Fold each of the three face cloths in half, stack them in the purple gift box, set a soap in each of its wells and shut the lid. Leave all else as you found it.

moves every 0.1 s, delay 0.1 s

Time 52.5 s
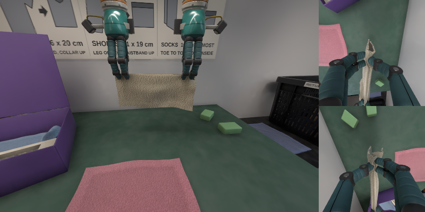C523 R520508340500600507501507400001t500496644i512514645m488514645e577458289 L474507340500600508499492600003t500499642i512479645m488480646e416462288 E500524

R500501501500500500500 Lm500517494
hold
R500501500 L499501500
B500503506
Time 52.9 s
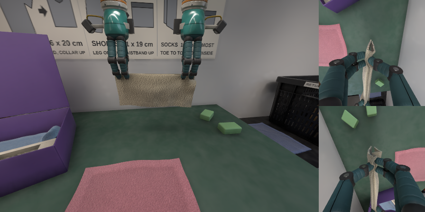C523 R520508340500600507501507400001t500496644i512514645m488514645e577458289 L474507340500600507499493600003t500499642i512479645m488480646e416462288 E500524

B499509517
B498515529
B498521541
B497527551
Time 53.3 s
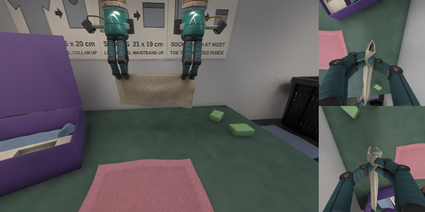C523 R520508340500600507501507400001t500496644i512514645m488514645e577458289 L474507340500600507499493600003t500499642i512479645m488480646e416462288 E500524

B497531558
B496533564
B495534567
B495535568
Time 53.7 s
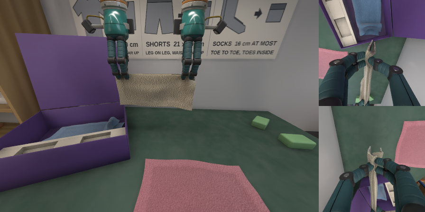C523 R520508340500600507501507400001t500496644i512514645m488514645e577458289 L474507340500600507499493600003t500499642i512479645m488480646e416462288 E500524

B496534566
B496531562
B496527554
B497523544
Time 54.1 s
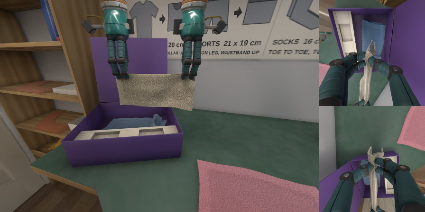C523 R520508340500600507501507400000t500496644i512514645m488514645e577458289 L474508340500600507499493600003t500499642i512479645m488480646e416462288 E500524

B498518534
B499511522
B500504510
hold
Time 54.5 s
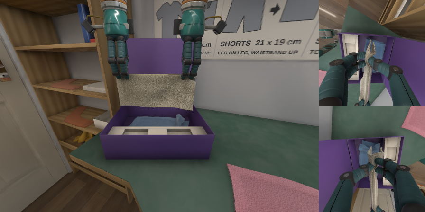C523 R520508340500600507501507400000t500496644i512514645m488514645e578458289 L474507340500600507499493600003t500499642i512479645m488480646e416462288 E500524

hold
hold
hold
R499500500 L499500500
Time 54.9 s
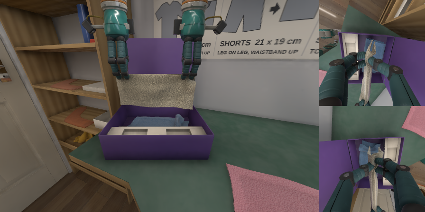C523 R520508340500600507501507400000t500496644i512514645m488514645e577458289 L474507340500600507499493600003t500499642i512479645m488480646e416462288 E500524

hold
hold
hold
R500506511505500500500 L500508510504500500500
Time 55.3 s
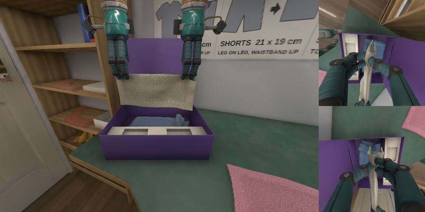C523 R520508340500600507501507400000t500496644i512514645m488514645e577458289 L474507340500600507499493600003t500499642i512479645m488480646e416462288 E500524

R501513523509500500500 L500516521508501500500
R501518530511501500500 L500522527510501500500
R501519533513501500500 L500522530511500500500
R501520533513500500500 L500523530512500500500
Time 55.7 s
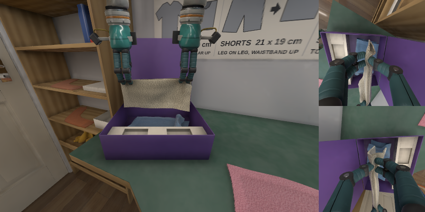C523 R521515352501598522500522402000t500496644i512514645m488513645e576462290 L474515351500598520500480598003t500500642i512479645m488480646e418466289 E500524

R501520531513500501500 L500524528512500500500m500517494
R501522523512501501500 L500527520510500500500
R501525513509501500500 L500528512507500501500i500512496
R501524502 L500526502
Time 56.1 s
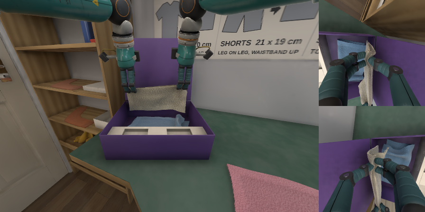C523 R521524362500593537500537407000t500496644i512514645m488513645e575468290 L475526360500594533500467594003t500500643i512480645m488481645e419472289 E500524

R501521494500500500500 L499522494500500500500
R501517488496500500500 L499518488497500500500
R501515484493500500500 L499515485494500500500
R501514482492500500500 L499513483492500500500
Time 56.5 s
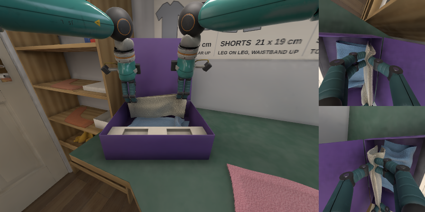C523 R521532358501594533500533406000t500496644i512514645m488513645e576472289 L475534356500595530500470595003t500500643i512480645m488481645e418476288 E500524

R501515482491500500500e501503500 L500513482491500500500
R501515482491500500500 L500514483492500500500
R501515483491500500500 L500515483492500500500
R500516484491500500500 L499516484492500500500
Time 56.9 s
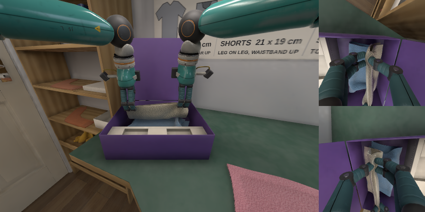C523 R521539350500598521499521402000t500496644i512514645m488513645e577474289 L475540348500598518501482598003t500500643i512480645m488481646e418479288 E500524

R500517485491500500500 L499516485492500500500m500517494
R500518485491500500500 L500516486492500500500
R501517486491500500500 L500516487492500500500
R501516488491499500500 L500516489492500500500
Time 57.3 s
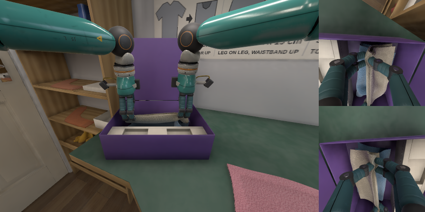C523 R521546343500600508499508400000t500497644i512514645m488514645e575478289 L475547342500600507501493600003t500499642i512479645m488480646e418482287 E500524

R500514490492500500500 L500514491493500500500
R500508494495500500500 L499508494496500500500
Li500513496
hold
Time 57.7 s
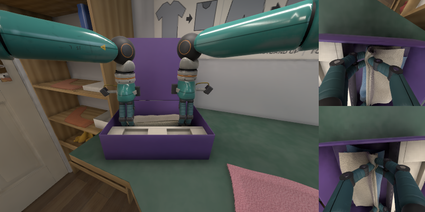C523 R521550340500600500500500400000t500497644i512514645m488514645e574480289 L475551339500600500501500600002t500499642i512479645m488480646e420484287 E500524

L500500500
Rt500519489i500485494 Lt500484491
Rt500510493i500490496m500491496 Lt500493495i500509497m500513496
Rt500493500i500501500m500501500 Lt500511501i500503500m500504499
R500500500t500481501i500508501m500508501 Lt500522503i500498501m500498501
Rt500480502i500510501m500510501 Lt500524503i500497501m500496501
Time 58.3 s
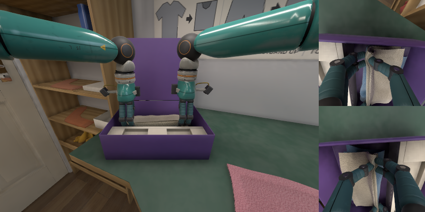C523 R521550340500600500500500400005t500492644i512515646m488515645e574480289 L475551339500600500501500600007t500505643i512480646m488482646e420484287 E500524

Rt500485501 Lt500518502m500495501
Rt500494501i500503501m500504501 Lt500507500
Rt500499500i500501500m500501500 Lt500501500m500499500
R500499500499500500500 L500499500499500500500
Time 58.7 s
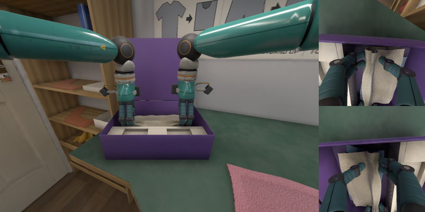C523 R521550340500600500500500400031t500475646i512523647m488524647e574480289 L474551339500600500501500600031t500526645i512477646m488477647e420484287 E500524

R500495497494500500500 L500495497495500500500t500499500
R500489494490500500500 L501489494490500499500t500499500
R500483491490500500500 L501483491490500499500
R500478490493500500500 L500477490493500500500
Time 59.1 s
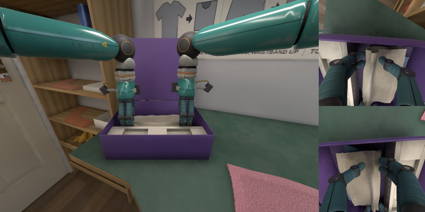C523 R521546339500600491499491400031t500475645i512523646m488523646e571479289 L475547337501600491501509600030t500524645i512477646m488477647e422482288 E500524

R500469492499500500500 L500468492498500500500
R501460494503499500500 L500460495503499500500
R502459494507497500500e517475498 L501457491507497500500
R503464492508494500500e520477497 L503461485508494501500
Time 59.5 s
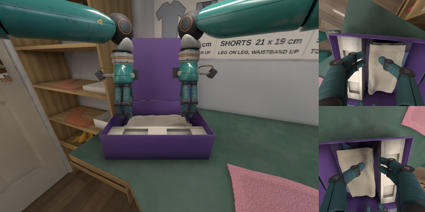C523 R521532335500600490500490400031t500475645i512523646m488523646e576471289 L474533334501600490500510600030t500524645i512477646m488477647e417475288 E500524

R504480489507492500500e519487496 L504476479507491501500
R505497489505491500500 L504493477504490500500
R504502493503493500500 L502499486502494500500
L501500495501498500500
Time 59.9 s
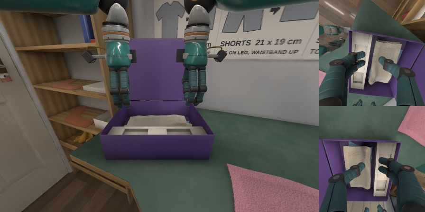C523 R523525331500600500512500401031t500475645i512523646m488523646e583468288 L476524325500600500488500599030t500524645i512477646m488477647e411472286 E500524

hold
hold
hold
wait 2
L501500501
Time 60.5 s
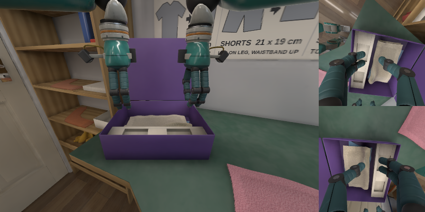C523 R523526331500600500513500401031t500475645i512523646m488523646e583468287 L476525325500600500487500599030t500524645i512477646m488477647e410472286 E500524

hold
L501500500
hold
hold
B498499496
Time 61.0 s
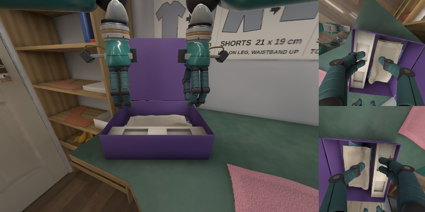C523 R523526331500600500513500401031t500475645i512523646m488523646e583468287 L476525325500600500487500599030t500524645i512477646m488477647e411472286 E500524

B491498486
B482497472
B472495458
B464494446
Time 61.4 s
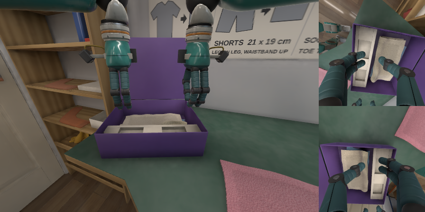C523 R523526331500600500513500401031t500475645i512523646m488523646e585467283 L476525325500600500487500599030t500524645i512477646m488477647e413472285 E500524

B458494436
R500500499 L500500499 B454494430
B452494426
B452494426
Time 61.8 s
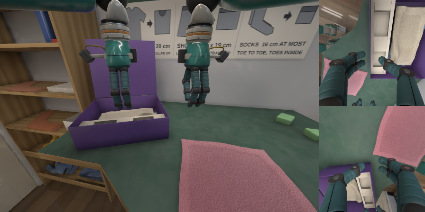C523 R523526331500600500513500401031t500475645i512523646m488523646e586468282 L476525325500600500487500599030t500524645i512477646m488477647e414472286 E500524

B455494431
B460494438
B466495447
B473496458
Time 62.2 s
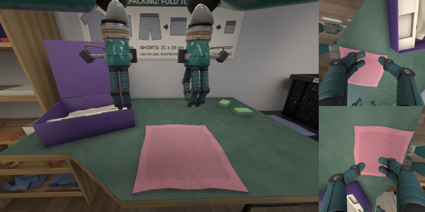C523 R523526331500600501513501401031t500475645i512523646m488523646e585468285 L476525325500600500487500599030t500524645i512477646m488477647e413472286 E500524

B483497472
B492498487
hold
hold
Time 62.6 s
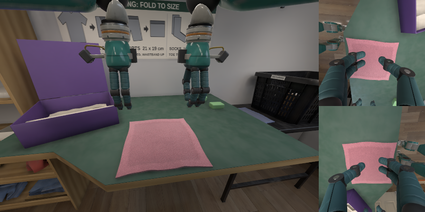C523 R523525331500600501513501401031t500475645i512523646m488523646e583468288 L476525325500600501487499599030t500524645i512477646m488477647e411472286 E500524

hold
hold
hold
hold
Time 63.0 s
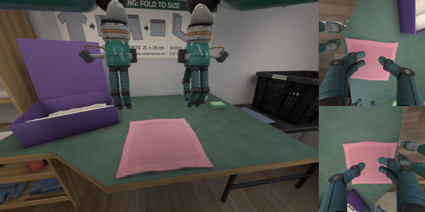C523 R523526331500600500513500401031t500475645i512523646m488523646e583468288 L476525325500600500487500599030t500524645i512477646m488477647e411472286 E500524

hold
R501514502t500493500i500507500m500507500 L501514501t500507500i500493500m500493500
R502529503t500490500i500510500m500510500 L501529501t500510500i500490500m500490500
R502542504t500492500 L502542502
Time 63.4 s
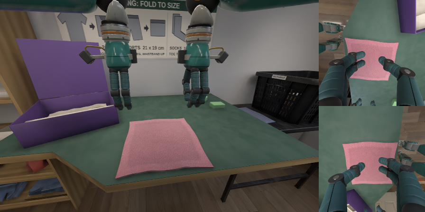C523 R523530331501600500513500401037t500472645i512527647m488527646e583471288 L476529325500600500487500599037t500528645i512474646m488474647e411476286 E500524

R502546505 L503546502500500500500
R503548505 L502548501
R502543504500500501500 L501543502
R501532502 L501533501
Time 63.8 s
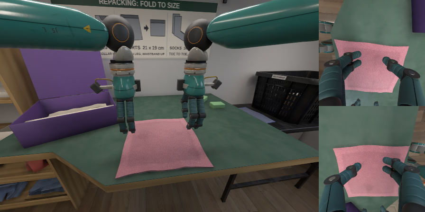C523 R525549333500600500514500401050t500466645i512533647m488533646e581481287 L477548326500600500487500599050t500534645i512467646m488467647e414485285 E500524

R500524501 L501524500500500501500
R500517501 L500517500
R500514500 L500514500
R500508499 L500509500
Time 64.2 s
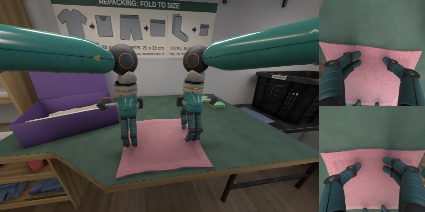C523 R525559334500600500514500401050t500466645i512533646m488533646e580486286 L478558326500600500487500599050t500534645i512467646m488467647e416489284 E500524

hold
R500504500
Ri500500501
Rt500504500i500497501m500497501 Lt500496500i500503500m500504500
Rt500505500i500496501m500496501 Lt500495500i500504500
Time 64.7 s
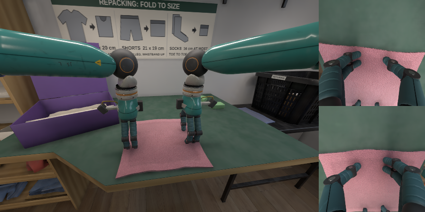C523 R525560334500600500514500401050t500466645i512533646m488533646e579486286 L478559326500600499487501599050t500534645i512468646m488468646e416490285 E500524

Rm500496500 Lm500504500
Rt500505500i500495500m500495500 Lt500495500i500504501m500504501
Rt500505500m500495500 Lt500495500
Rt500505500i500495500m500495500 Lt500495500i500504500m500504500
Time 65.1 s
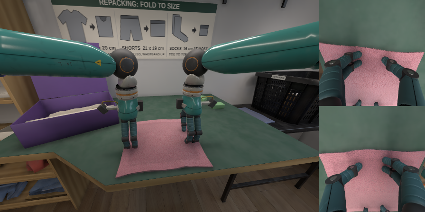C523 R525559334500600500514500401043t500470645i512531646m488530647e579486286 L478559326500600499487501599044t500530645i512470646m488469646e416490285 E500524

Rt500505500m500495500 L499504501t500495500i500505500m500505500
Rt500505500i500495500m500495500 Lt500495500m500505500
Rt500505500m500495500 Lt500495500i500505500m500505500
Rt500505500i500496500m500495500 Lt500495500m500505500
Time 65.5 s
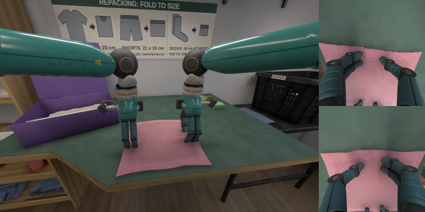C523 R524559334500600500514500401036t500474646i512528646m488527647e579486286 L478558326500600499487501599037t500526646i512472646m488472646e416490285 E500524

Rt500505500i500496500m500495500 Lt500495500i500505500m500505500
Rt500505500i500496501m500495500 Lt500495500m500505500
Rt500505500i500496501m500494500 L499504501t500495500i500504500m500505500
Rt500506500i500495500m500494500 Lt500494500i500504500m500505500
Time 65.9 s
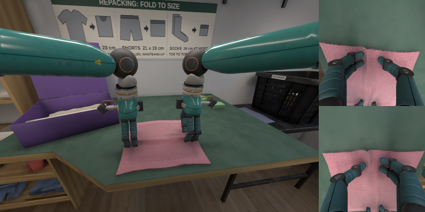C523 R524559334500600500514500401028t500479646i512525647m488523647e580486286 L478558326500600500487500599029t500521646i512476646m488476646e416489285 E500524

Rt500506500i500495500m500494500 Li500504500m500505500
Rt500506500i500495500m500494500 Lt500494499i500504500m500505500
Rt500506500i500495500m500494500 Lt500494499i500504500m500505500
Rt500506499i500495500m500494499 Li500504500m500505500
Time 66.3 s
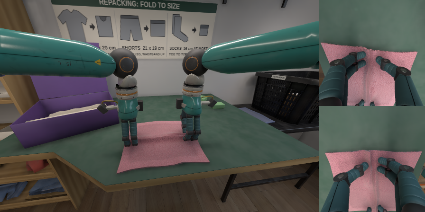C523 R524559334500600500514500401017t500485646i512521647m488518647e580486286 L478558326500600500487500599020t500516646i512479646m488480646e416489285 E500524

Rt500506499i500495500m500493499 Lt500495500i500504501m500505500
Rt500506499i500495500 Lt500496500
Rt500505500i500495500m500494500 Lt500496500i500504500m500505500
Rt500500499i500495500 Lt500495500i500505500m500505500
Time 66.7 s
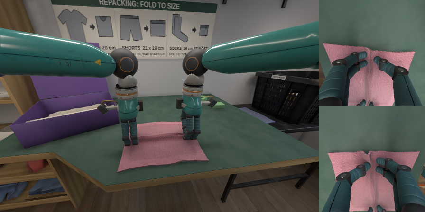C523 R524559334500600500514500401009t500489646i512516647m488514647e580486286 L478558326500600500487500599012t500512646i512482647m488483647e416489285 E500524

Rt500499500i500495500m500499500 Lt500495500i500506500m500505500
Ri500495500 Lt500500499m500506500
Ri500495500 Lt500501499i500502499m500507499
Ri500494500 Lt500498499i500503499m500503499
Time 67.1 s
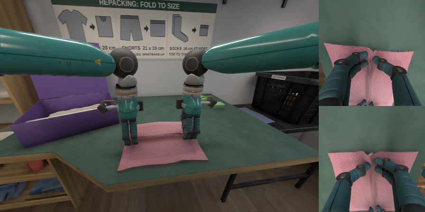C523 R524559334500600500514500401007t500488646i512512647m488513647e580486286 L478558326500600500487500599009t500511645i512484647m488486648e416489285 E500524

Ri500494500 Lt500489496i500508497m500508497
Rt500502499i500499499 Lt500481492i500515495m500514494
Rt500510496i500493497m500492498 Lt500477487i500520492m500519491
Rt500518491i500486493m500486494 Lt500479488
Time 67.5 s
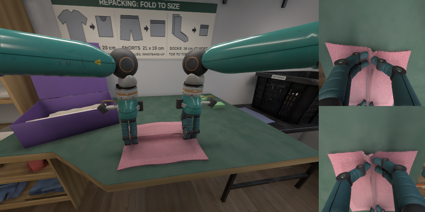C523 R524559334500600500514500401005t500489645i512511647m488513647e580486286 L478558326500600500487500599003t500506644i512486646m488487647e416489285 E500524

Rt500524487i500482491m500481491
Ri500483492m500483492
Rt500522488m500484493
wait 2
R501493500 L499494501500499500500
R501482500500499500500e503487502 L500483501500498500500
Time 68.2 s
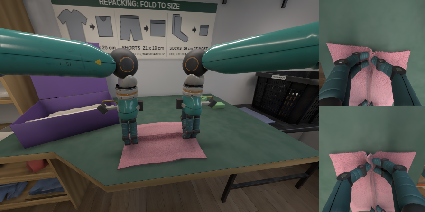C523 R524559334500600500514500401001t500491645i512509646m488510645e580486286 L478558326500600500487500599003t500506644i512486646m488487647e415489285 E500524

R500471501500498500500e504481503 L500471501500498500500
R500465500e503479503 L500464500500498500500
R500459498499499500500 L500458499
R500450500 L501451500
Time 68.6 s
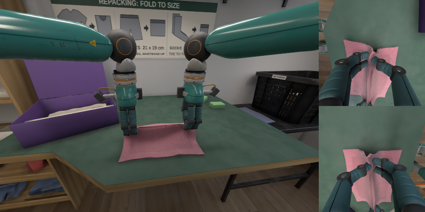C523 R524546334500600500515500401001t500491645i512509646m488510645e582477287 L478545326500600500484500599003t500506644i512486646m488487647e414481286 E500524

R501448500 L501448500
R501449499500500499500 L501448500
R501449499 L500448501500501500500
R500451497501503500500 L499450503501503500500
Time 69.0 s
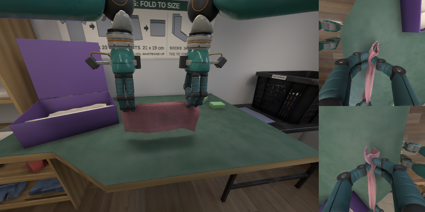C523 R525523334500600501516501401001t500491645i512509646m488510645e583465288 L478522326500600500484500599003t500506644i512486646m488487647e413470287 E500524

R501462492503510501500 L499462508504509500500
R502476488506515500500e513484494 L500476512506514500500
R502490491504511500500 L500490508504511501500
R501497496 L500496503
